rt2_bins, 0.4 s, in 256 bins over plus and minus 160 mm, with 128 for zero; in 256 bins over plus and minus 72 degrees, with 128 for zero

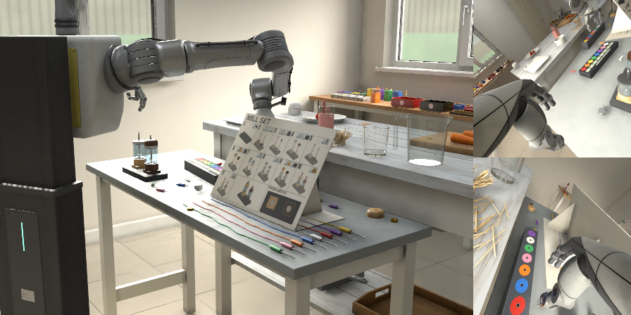R 549 -440 123, 0 1 -100, -85 -53 -1, 61, tips 12 12 134, 26 89 136, 7 89 135, -11 44 71. L 702 234 221, -3 -1 -100, -53 84 0, 61, tips 12 -12 134, 25 -89 135, 7 -89 135, -11 -44 71. Base. Camera -1281 -1116 529, 89 39 -22, 40 -92 0

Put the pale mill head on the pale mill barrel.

0 95 42 130 128 128 147 105 128 128 128 128 128 128 128 128 128 128 128 128 128 128 128 128 128 128 106 128 128 128 128 128 128 128 128 128 128 128 128 128 128 128
